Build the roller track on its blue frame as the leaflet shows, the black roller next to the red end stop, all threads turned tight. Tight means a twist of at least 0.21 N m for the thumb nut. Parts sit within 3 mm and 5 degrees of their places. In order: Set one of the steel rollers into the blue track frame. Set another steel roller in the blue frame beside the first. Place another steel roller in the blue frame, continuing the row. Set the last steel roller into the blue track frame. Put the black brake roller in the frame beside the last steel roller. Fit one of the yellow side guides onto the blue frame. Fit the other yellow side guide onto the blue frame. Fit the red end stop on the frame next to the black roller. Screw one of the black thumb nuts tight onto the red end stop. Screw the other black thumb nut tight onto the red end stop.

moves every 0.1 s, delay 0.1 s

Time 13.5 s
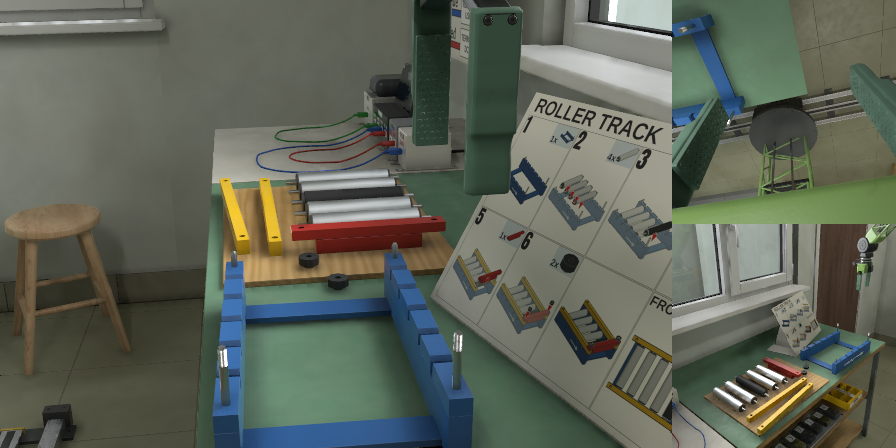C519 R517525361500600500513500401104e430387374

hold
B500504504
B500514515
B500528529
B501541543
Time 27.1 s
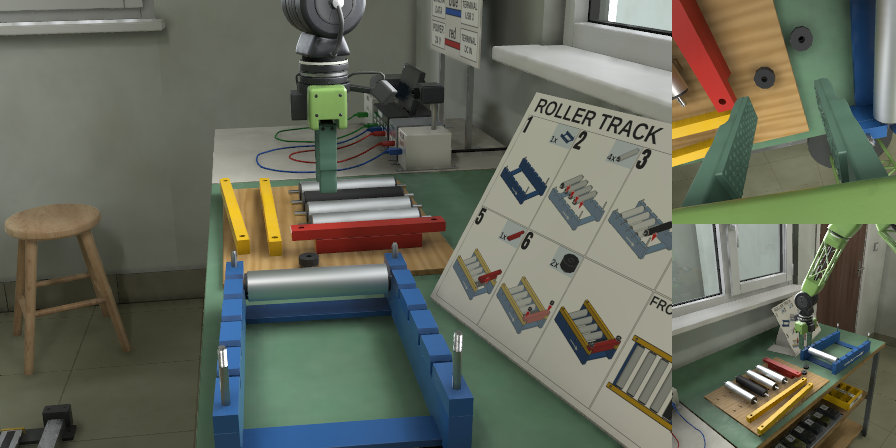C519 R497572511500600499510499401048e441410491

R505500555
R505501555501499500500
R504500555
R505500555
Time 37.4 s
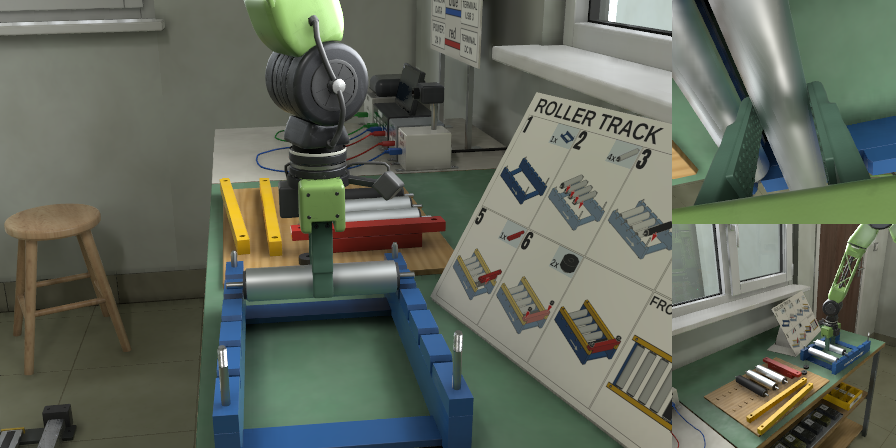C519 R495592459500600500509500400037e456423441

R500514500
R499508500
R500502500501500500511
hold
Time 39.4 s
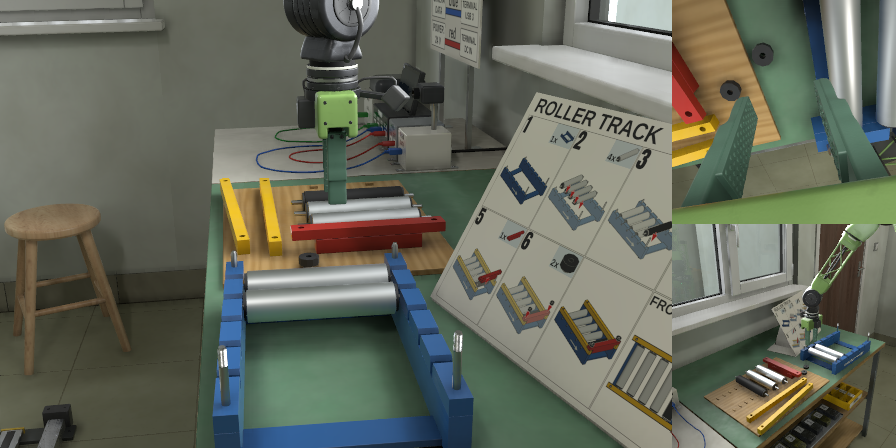C519 R500572498500600499510499400048e441417457

R507500553
R507501553
R507500554500499500500
R507501553
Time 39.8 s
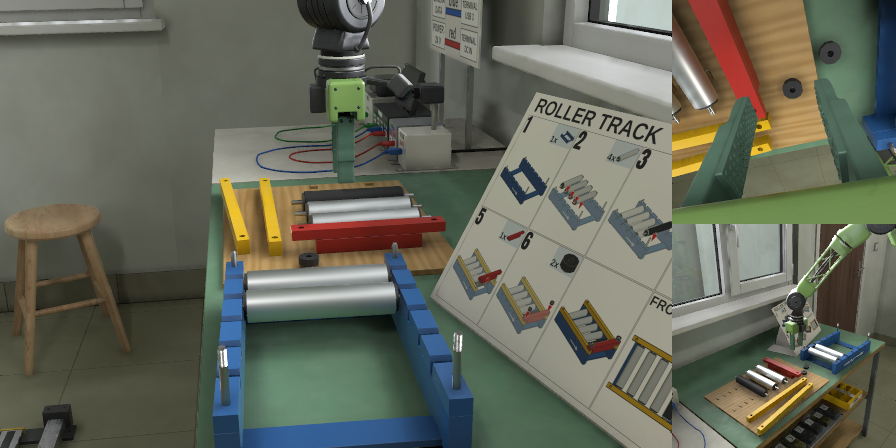C519 R503572520500600499511499401048e441426470

R507502553
R506504553
R507506553501499500500
R507508553
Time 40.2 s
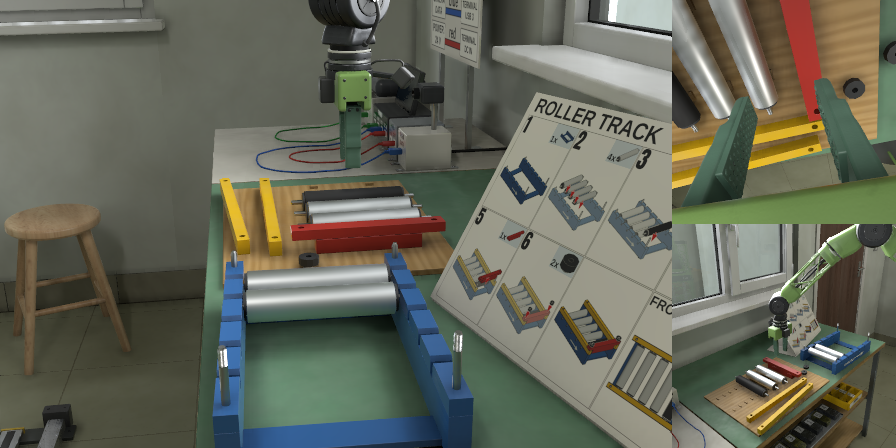C519 R506573543499600499512499401048e440437482

R507514551
R506520547
R505527535
R503530521
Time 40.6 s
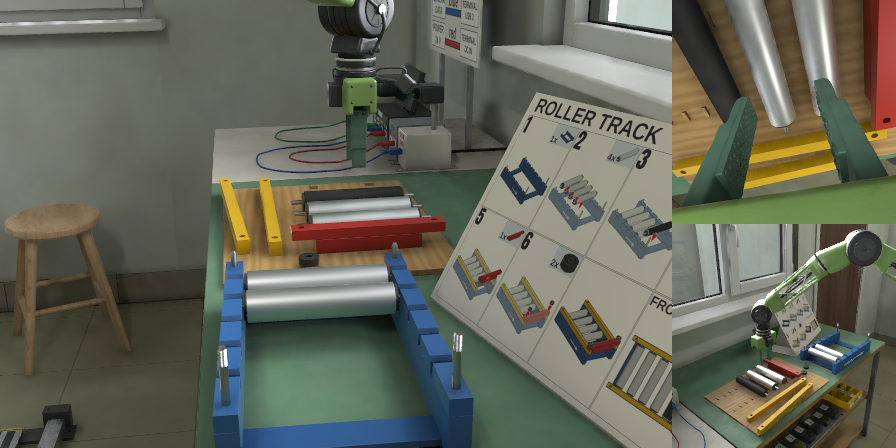C519 R509581562499600499512499401048e442453493

R502526510
R500518503
R500509500
hold
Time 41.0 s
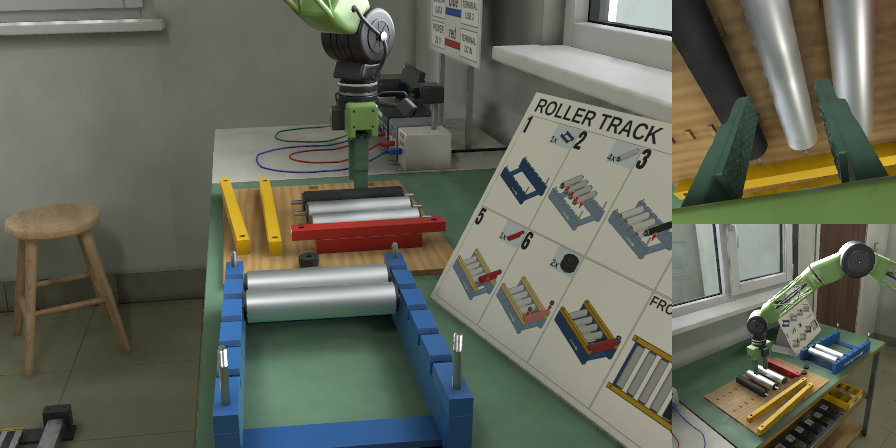C519 R509589565500600500512500401048e443460496

hold
hold
R500509500500499500500
R500519499
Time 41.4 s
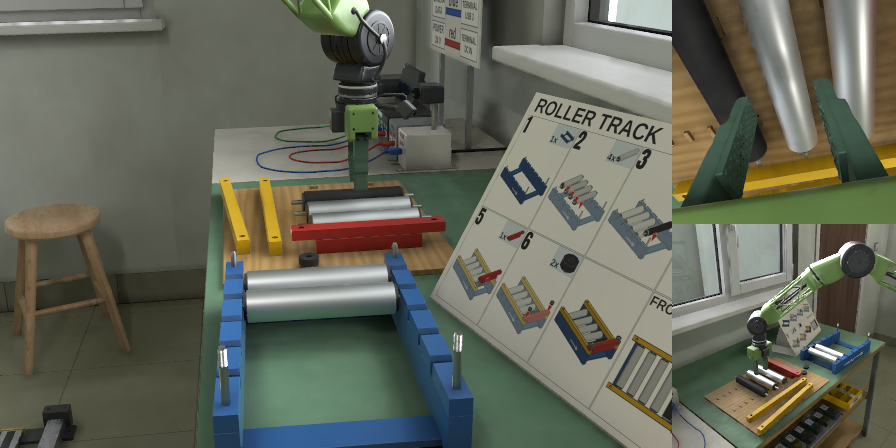C519 R509590564500600500513500401048e444461496

R500527500
R500526500
R500522500
R500516500
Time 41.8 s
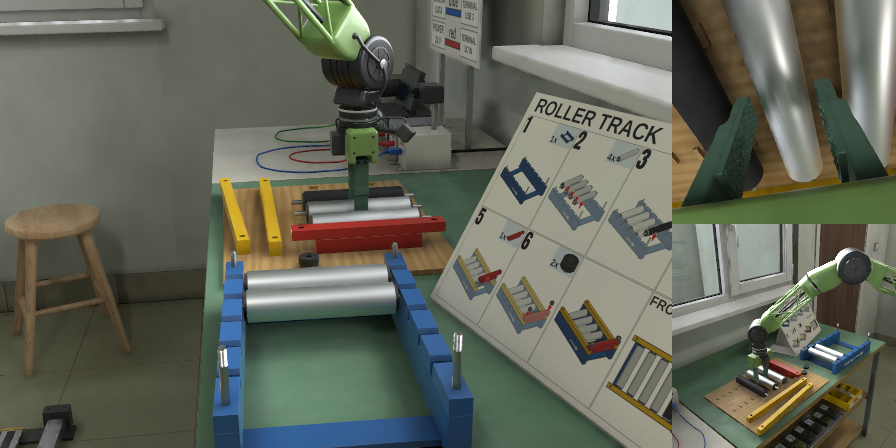C519 R509601564499600500513500401048e446468498

R500507500
hold
hold
R500500500500500500460
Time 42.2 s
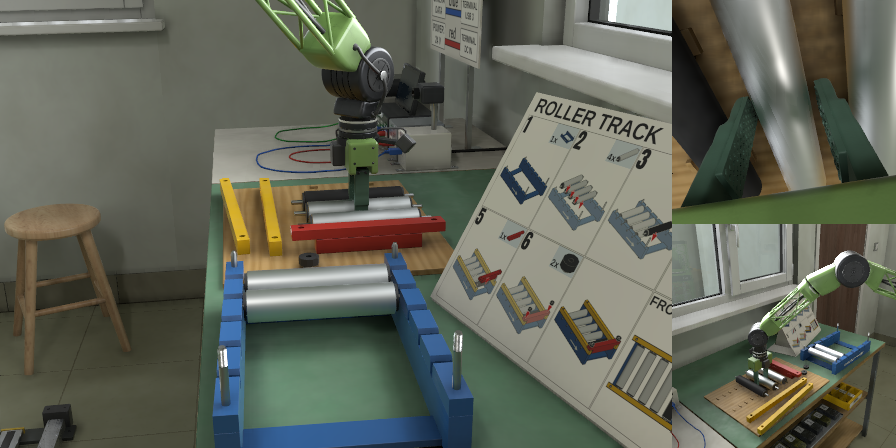C519 R509603564500600500513500401048e446469499

R500500500500500500460
R500500500500500500460
R500500500500500500490
R500500500500500500490
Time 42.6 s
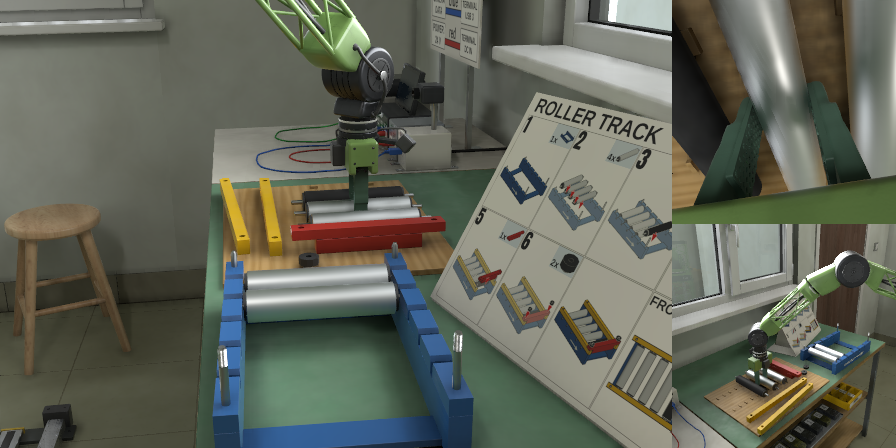C519 R509603564500600500513500401037e446469499

R500500500500500500490
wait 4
R500488499
R500474498
R499458493
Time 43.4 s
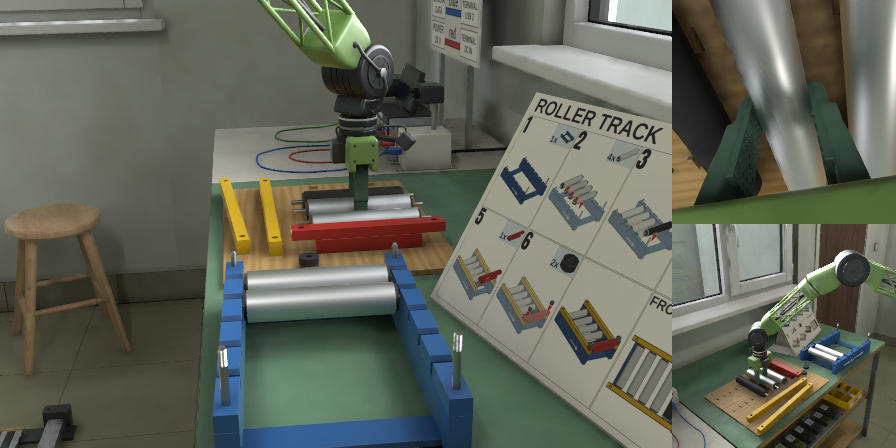C519 R509598564500600500513500401037e445465498

R499451487
R498451476
R496457466
R495467456
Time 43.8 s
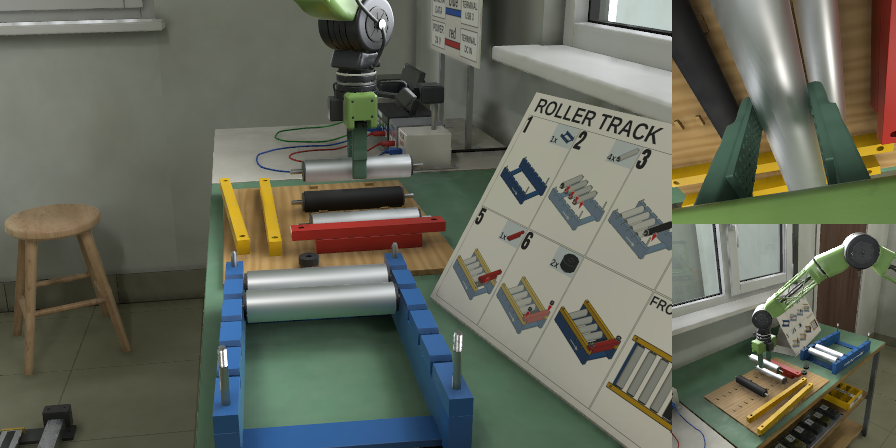C519 R508579555500600500513500401037e442447489

R495475451500501500500
R495482448
R495488446
R495493445
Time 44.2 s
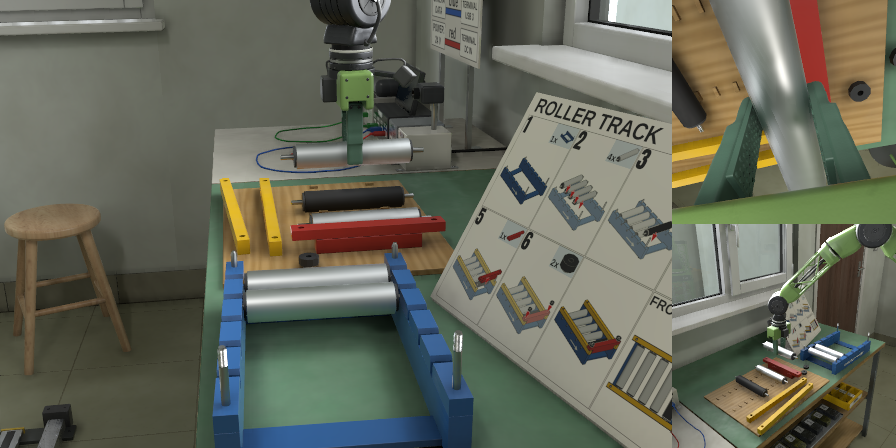C519 R506571533500600501513501401037e440431476

R494496444499501500500
R494498444
R494499445
R494499445
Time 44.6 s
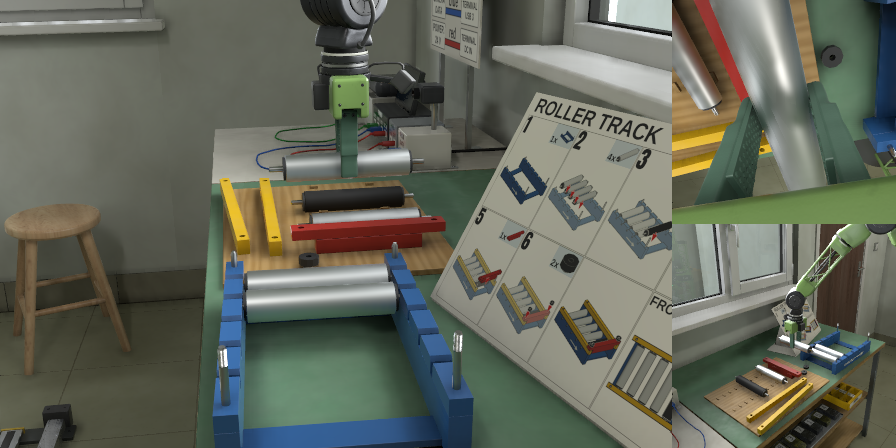C519 R503571509501600500512500401037e441421463

R494499445
R495499445500501501500
R495500445
R494500445499501500500
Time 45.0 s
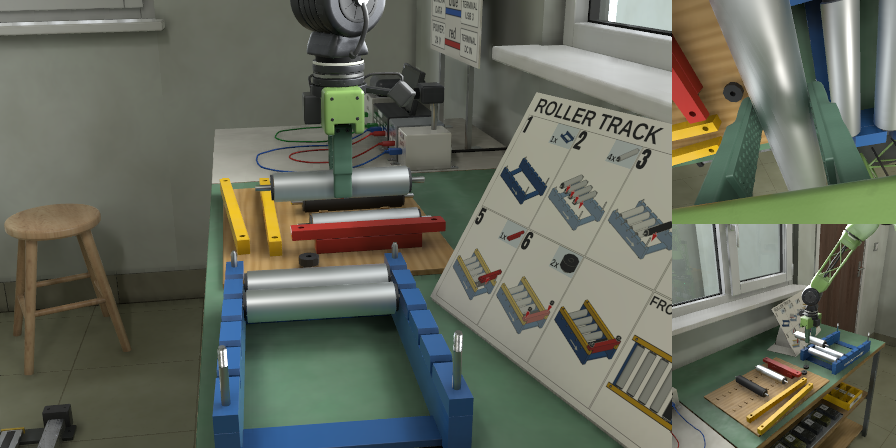C519 R501571486500600501511501401037e443414450

R494501444
R494503445
R495505446
R494510447
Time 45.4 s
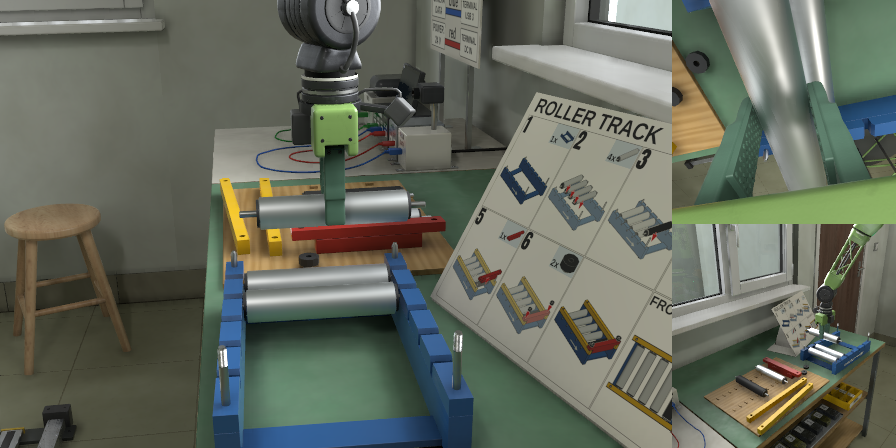C519 R498572462500600500511500401037e445409437

R495516450500501500500
R496524461
R497528474
R498526488
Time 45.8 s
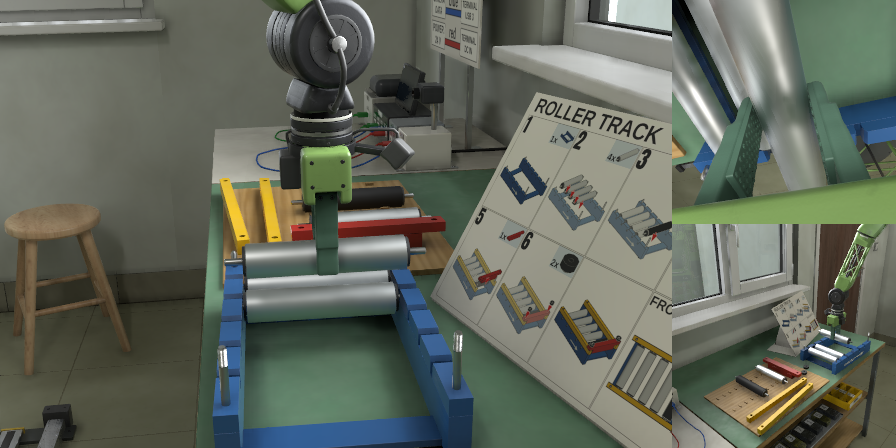C519 R496582446500600500510500400037e452413428

R500518496
R500509500
hold
hold
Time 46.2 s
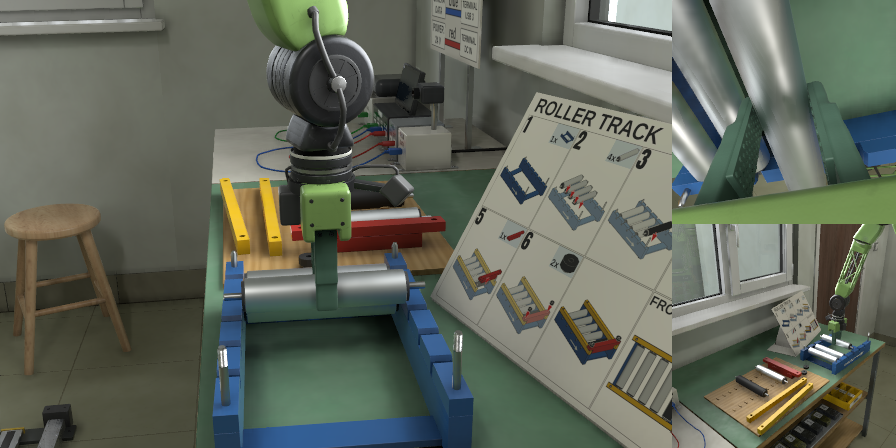C519 R496587445500600500510500400037e456417429

hold
R500499500
R500501500
R500506499
R500513499
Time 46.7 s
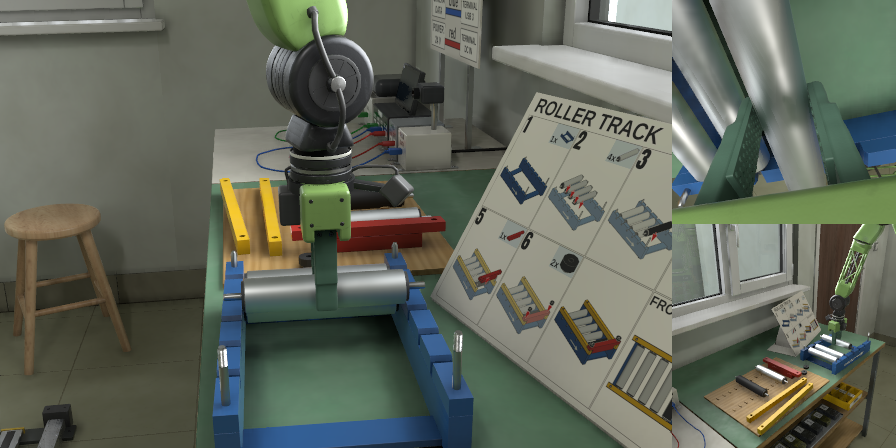C519 R496588445500600500510500400037e456418429

R500517500
R500518500
R500515500
R500510500
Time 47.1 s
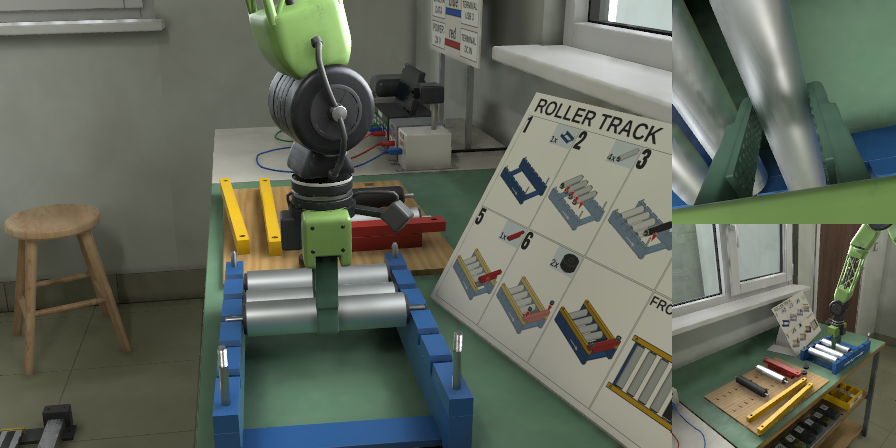C519 R496596444500600500510500400037e461423431

R500505500
R500501500500500500511
hold
hold
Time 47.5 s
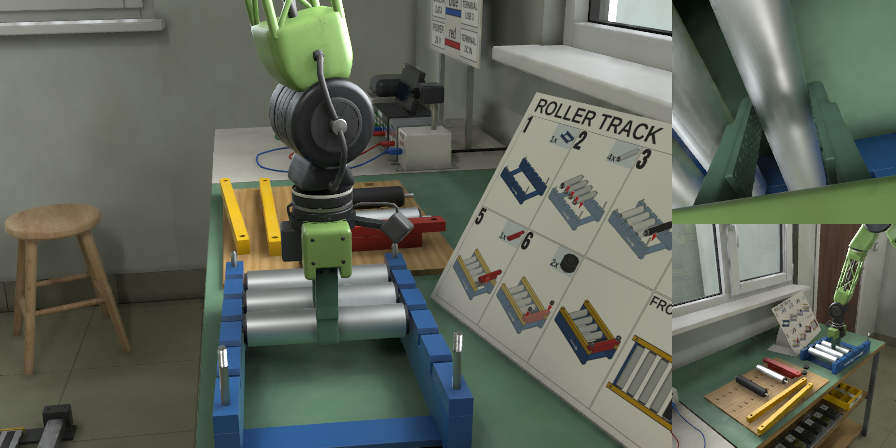C519 R496597444500600500510500400047e462424431

hold
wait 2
R500489500
R500476501
R500462505
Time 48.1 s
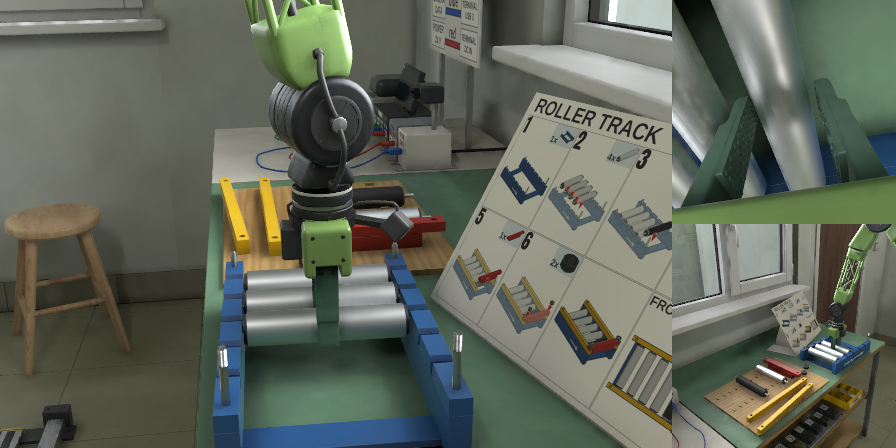C519 R496594444500600500510500400048e459420430

R502457512
R504461526
R505470539
R506481548500499501500
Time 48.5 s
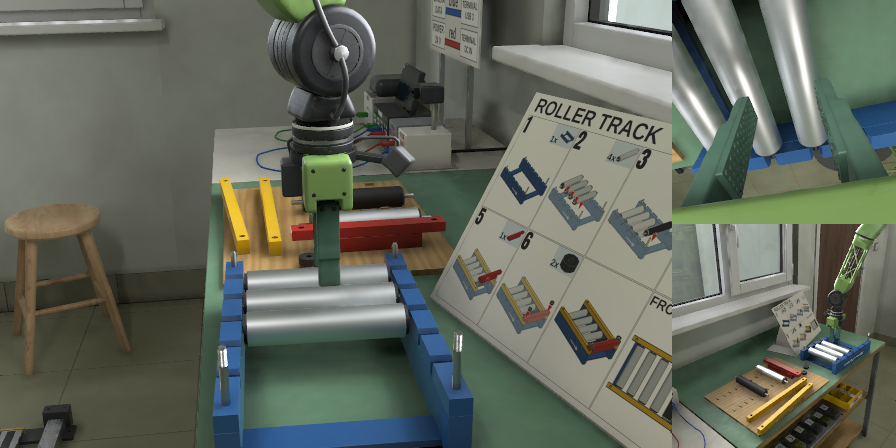C519 R497578452500600500510500400048e448411433

R507487550
R508492552
R507496553
R507497553500499500500
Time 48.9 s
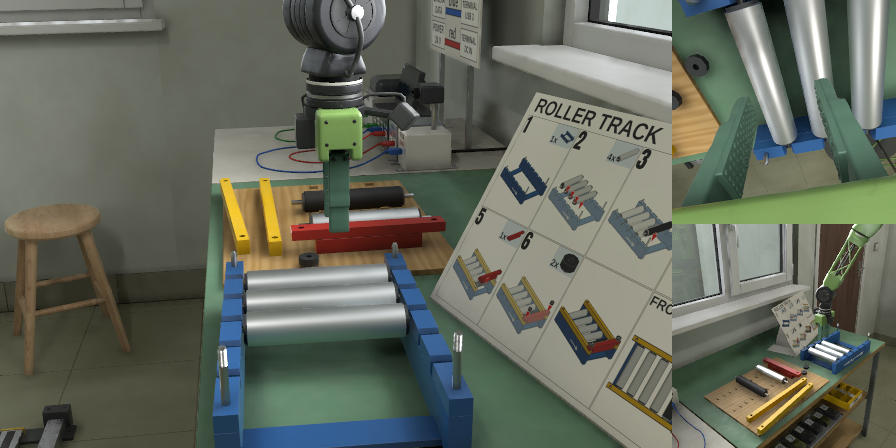C519 R500572474499600500510500401048e445413445

R508499553
R508500553
R507500553
R507500552
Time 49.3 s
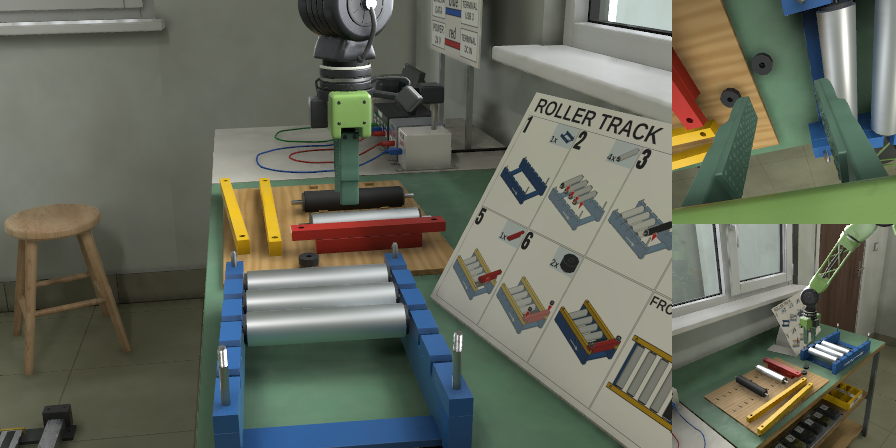C519 R504572496499600500511500401048e443420458

R507501553
R507502553500499499500
R507504553
R508506552
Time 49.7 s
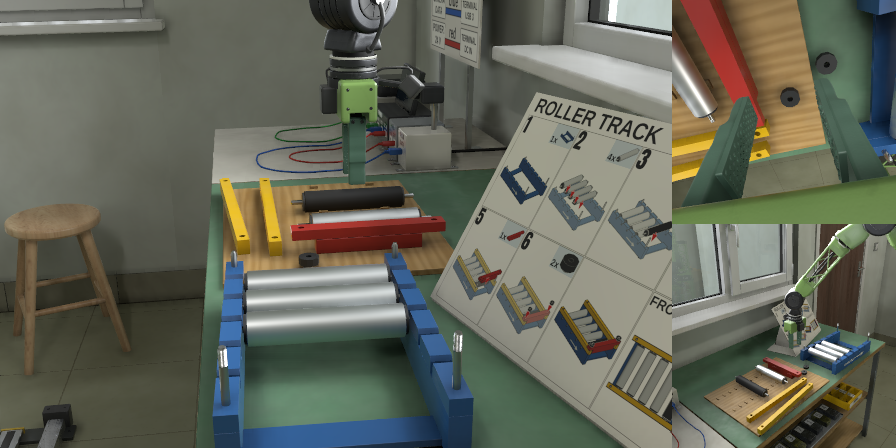C519 R507572519500600499512499401048e443429470

R508508551501499500500
R507514550
R506520547
R505527535
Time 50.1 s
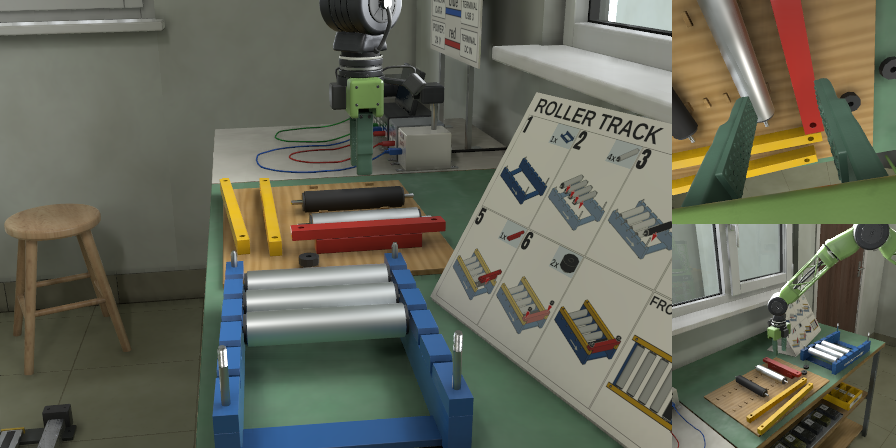C519 R510577541500600499513500401048e444442483

R503529521
R501525509
R501518503
R500510500
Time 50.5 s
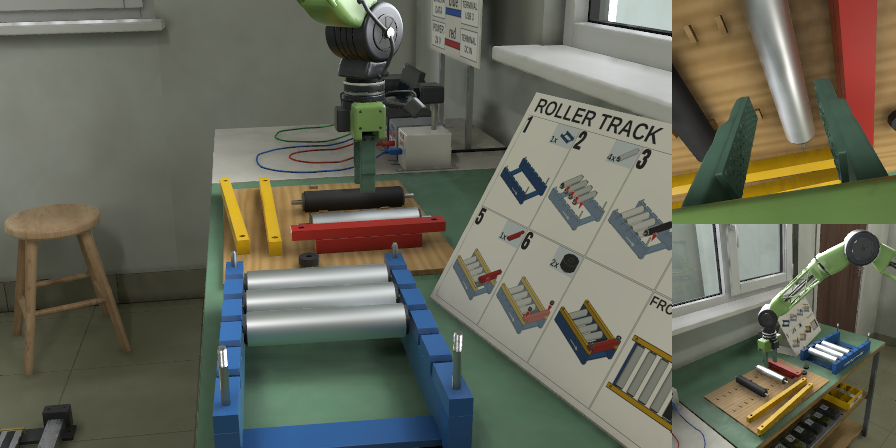C519 R511588549500600500513500401048e446452488

hold
hold
hold
R501509499
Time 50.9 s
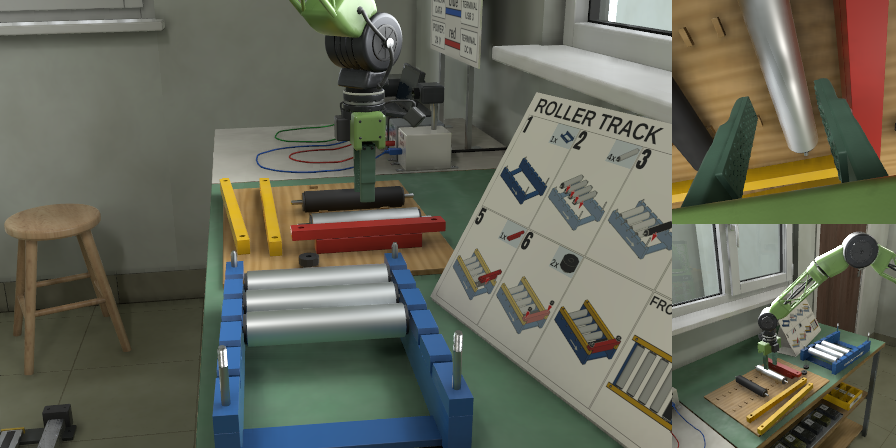C519 R511589549500600500513500401048e446452488

R501519498
R501527499
R500527500
R500522500
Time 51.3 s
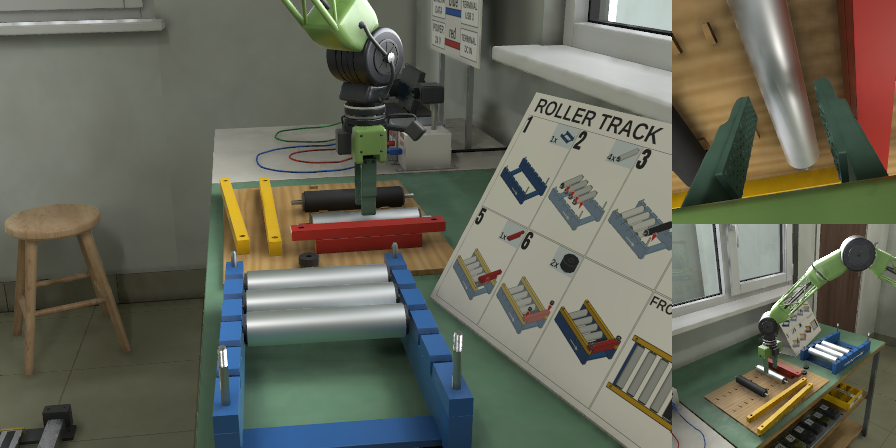C519 R511597548500600500513500401048e449458490

R500515500
R500507500
R500503500
hold
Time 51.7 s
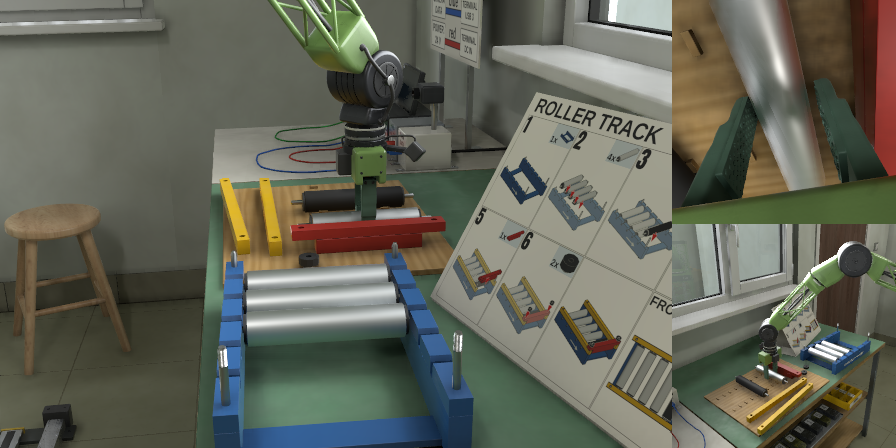C519 R511603548500600500513500401048e449461491

R500500500500500500460
R500500500500500500460
R500499500500500500460
R500500500500500500461
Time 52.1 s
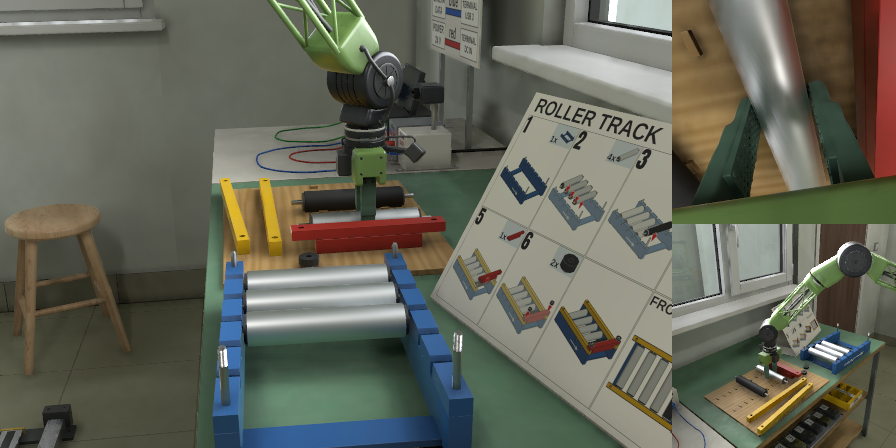C519 R511603548500600500513500401037e449461491

hold
hold
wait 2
R500488499
R500474498
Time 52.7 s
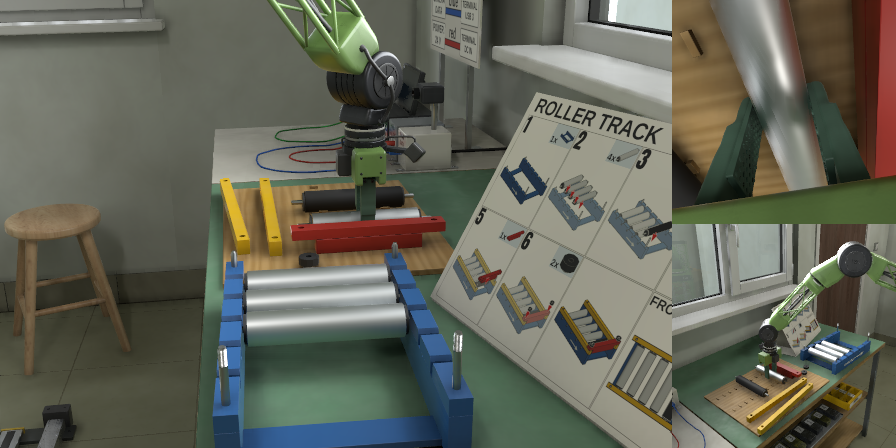C519 R511603548500600500513500401037e449460490

R499458493
R498452487
R497452476
R496457466
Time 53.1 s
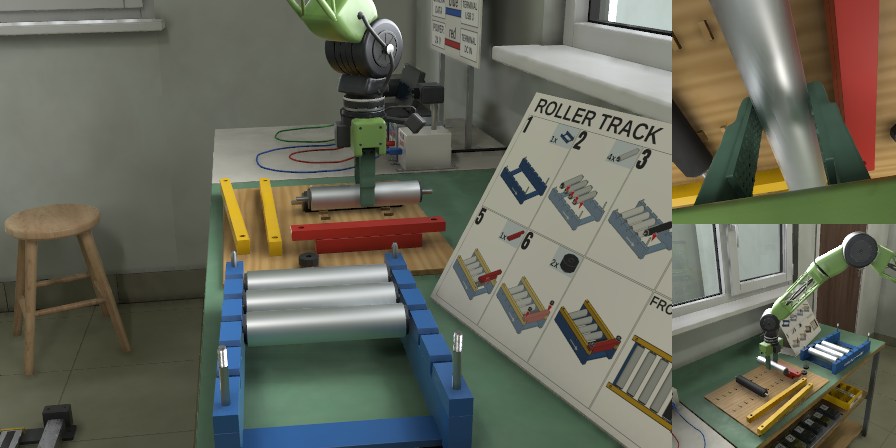C519 R511586544500600500513500401037e445445483

R496467458
R495475452
R494483448
R494488447500501500500
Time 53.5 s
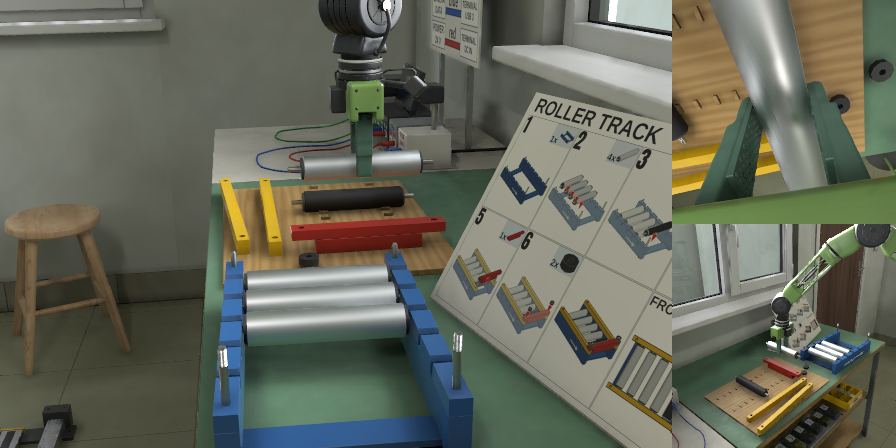C519 R509573526500600500513500401037e443429470

R494493446
R494496445
R494498445
R494499445499501501500
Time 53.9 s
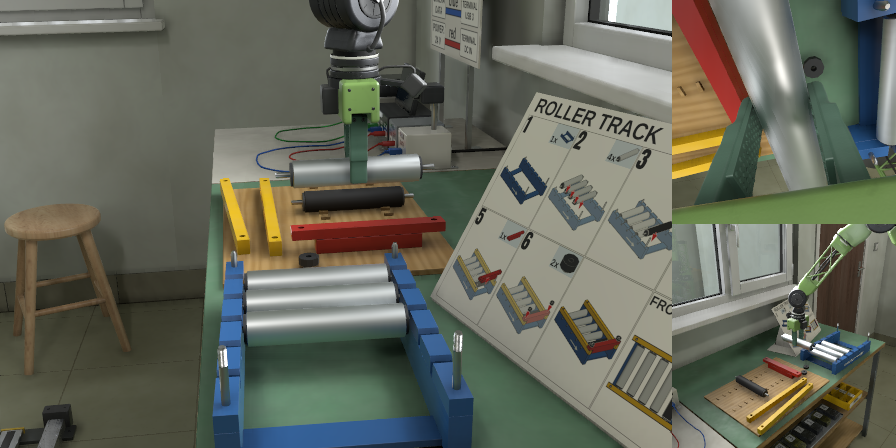C519 R506571503500600501512501401037e443419457

R494499446
R494499446
R494498445
R494499445
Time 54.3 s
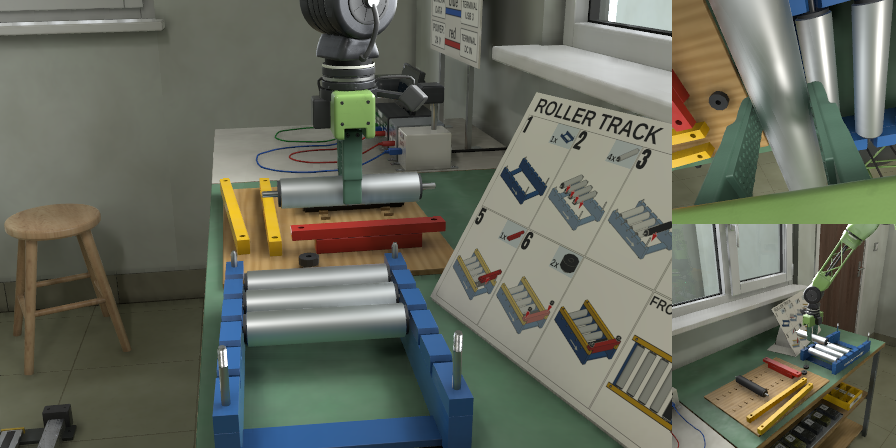C519 R503571479500600500511500401037e445413444

R494500445
R494501445500501500500
R494504446
R494507446
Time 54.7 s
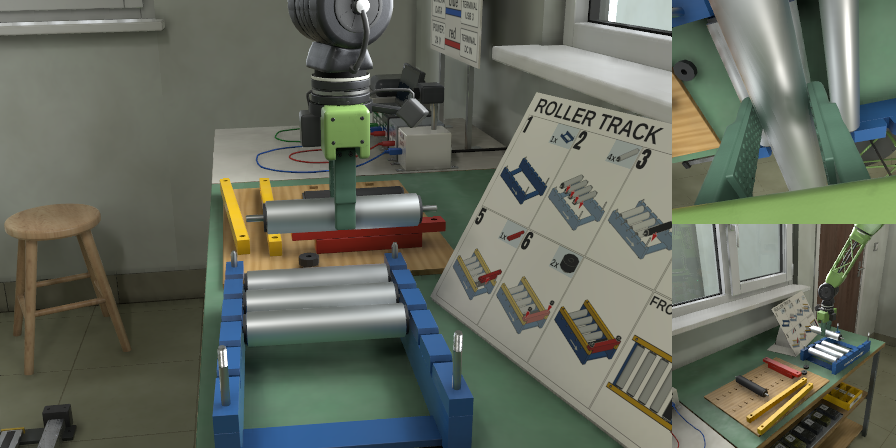C519 R501571456500600501510501401037e447408430

R494511447
R494515450499501500500
R496523462
R497528476
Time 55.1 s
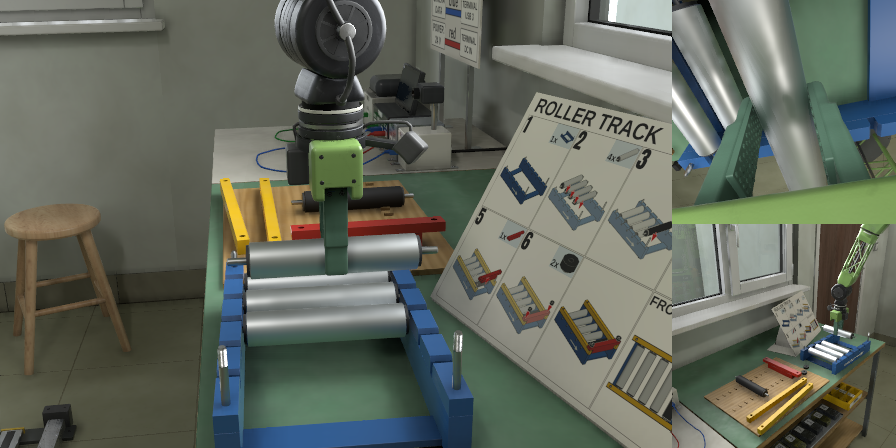C519 R498577434500600500509500400037e453410419

R498526489
R499518496
R500509499
hold
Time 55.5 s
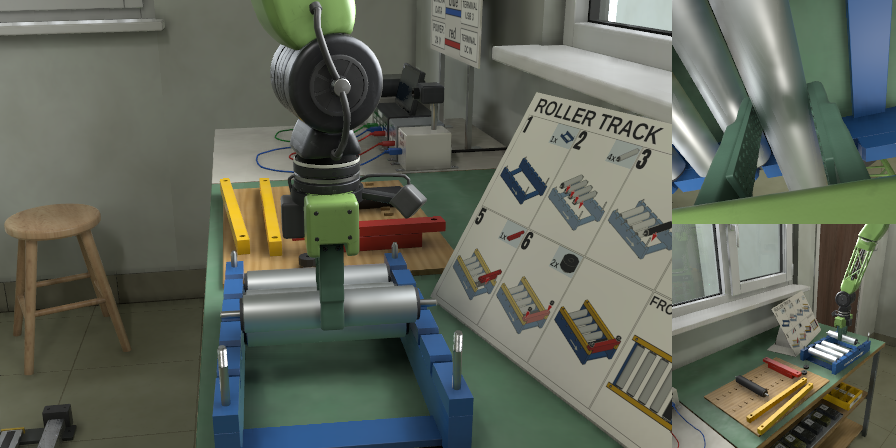C519 R498587430500600500509500400037e458416419

hold
hold
hold
R500504500
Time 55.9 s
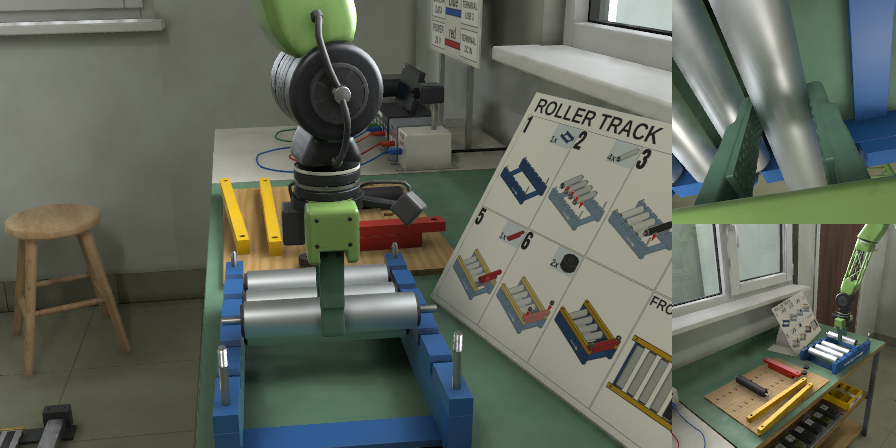C519 R498587430500600500509500400037e458416419

R500510500
R501515500
R500517500
R500516500
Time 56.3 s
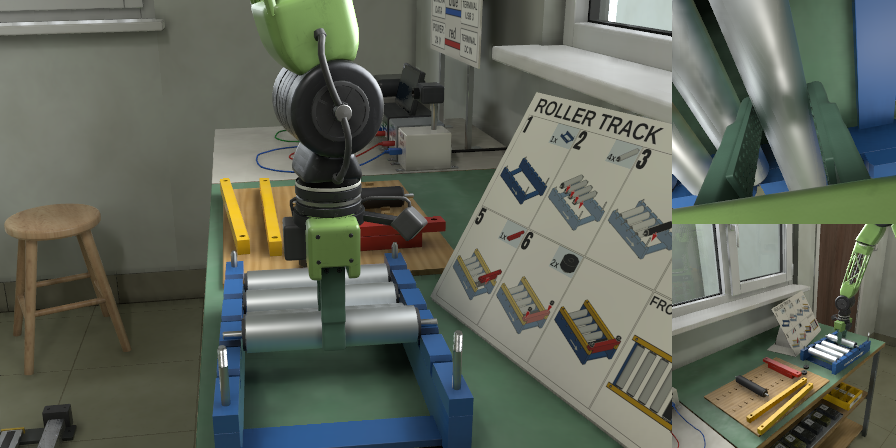C519 R498593430500600500509500400037e462421420

R500514500
R499507500
R500503500500500500511
R500500500
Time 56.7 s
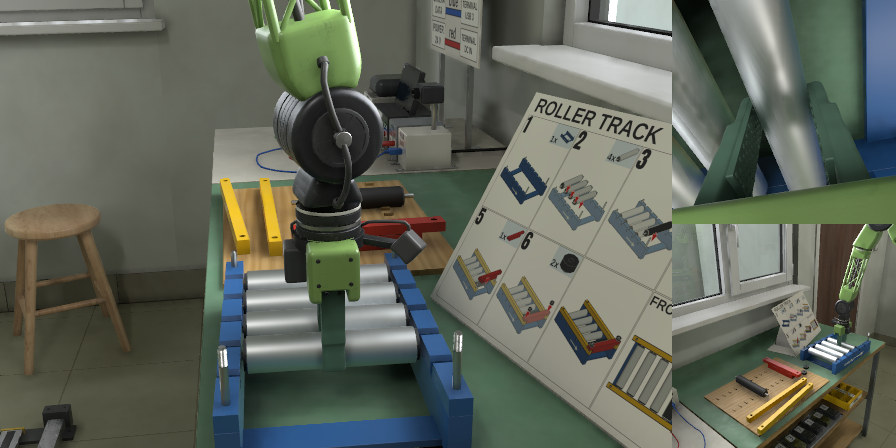C519 R498597430500600500509500400037e465424420

hold
hold
hold
hold
R500488500
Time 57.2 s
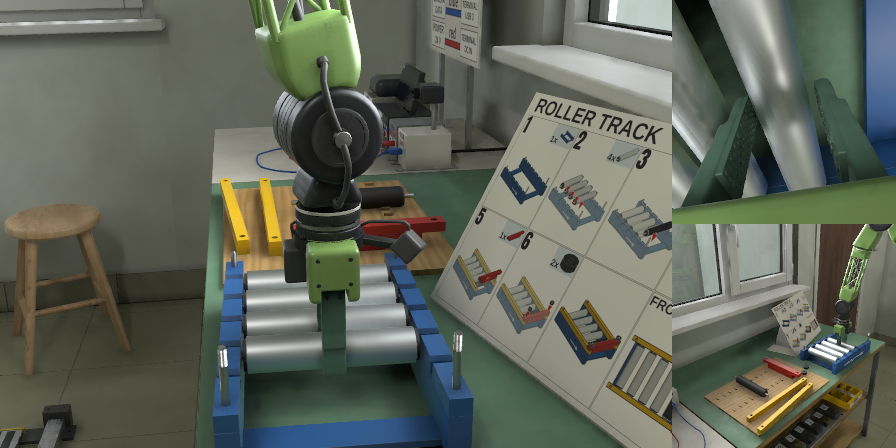C519 R498597430500600500509500400048e465424420

R500474501
R500460507
R501455516
R502460531
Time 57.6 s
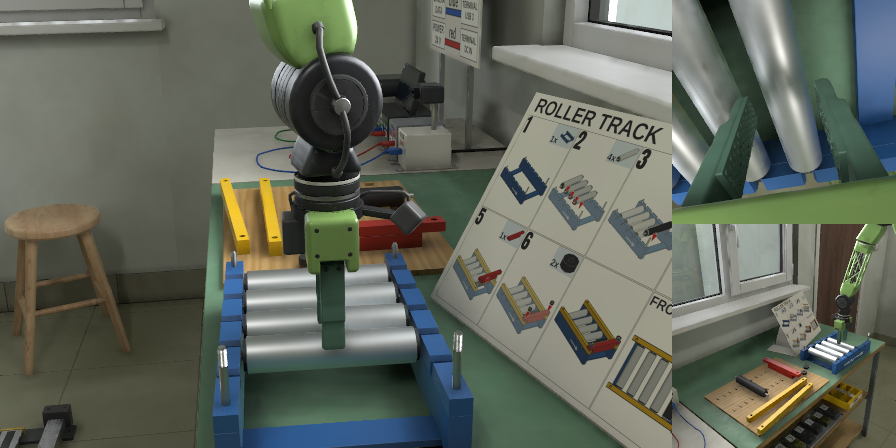C519 R498585432500600500509500400048e455413420

R502470545500499500500
R503482553
R503488555
R504493556
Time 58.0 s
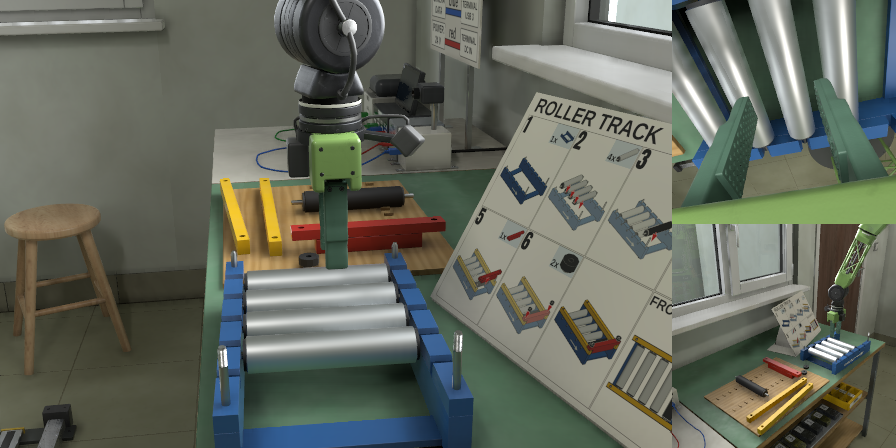C519 R499573451500600500510500401048e447409431

R503497556
R503499556
R503500557
R503500557
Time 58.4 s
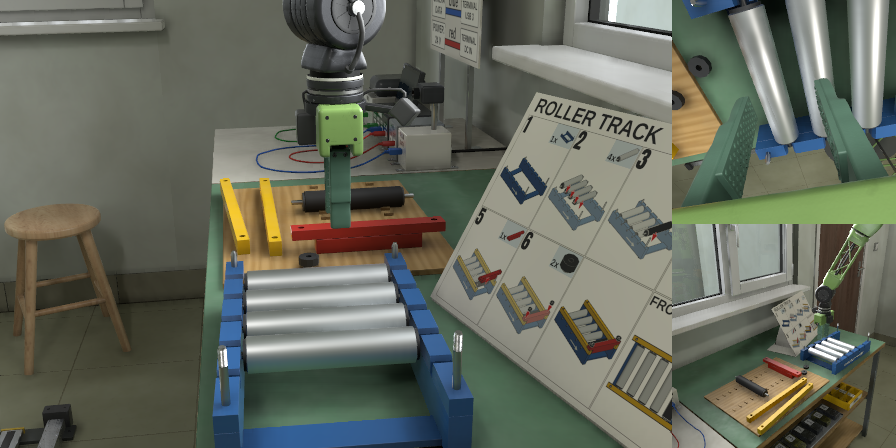C519 R501572475500600500510500401048e444413446

R503500556501499500500
R503500556
R503500557
R503500557
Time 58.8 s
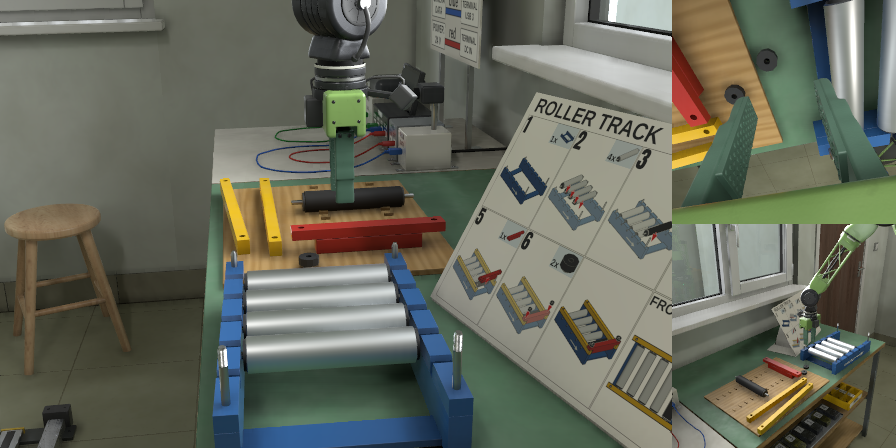C519 R502572499500600500511500401048e442419459

R504501557500499500500
R504501556
R503500556
R503500557
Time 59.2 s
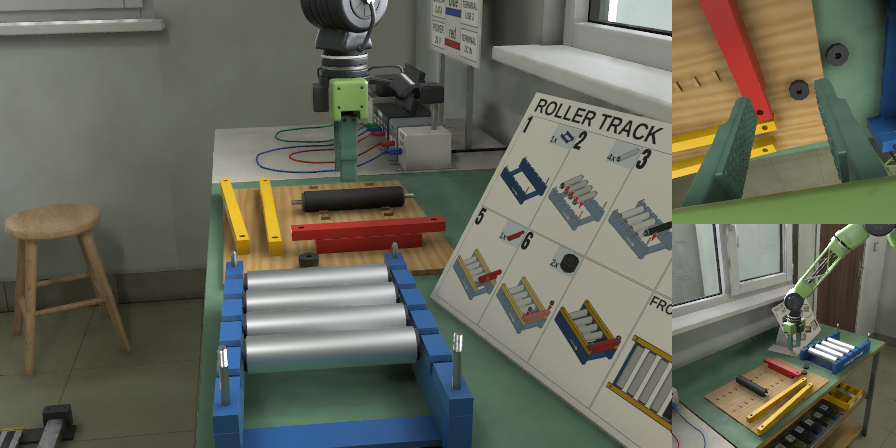C519 R504572523500600499512500401048e440428473

R503501557
R503501557
R503502556
R503505556
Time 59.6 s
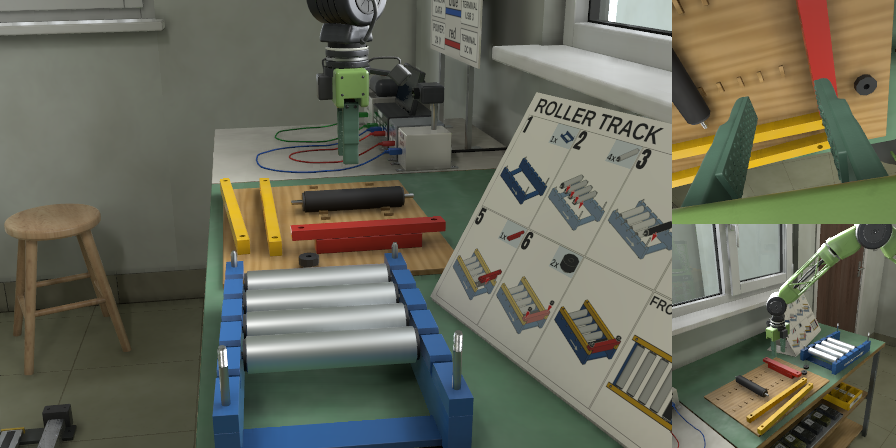C519 R505572547500600499512499401048e439440486

R503508556
R504513555501499500500
R503519551
R503527539
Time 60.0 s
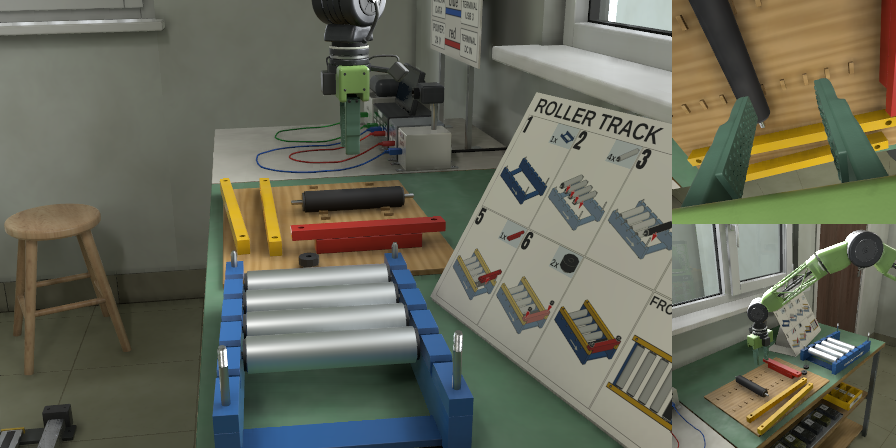C519 R506576571499600500513500401048e439458499

R501531527
R501528513
R501521504
R501509500
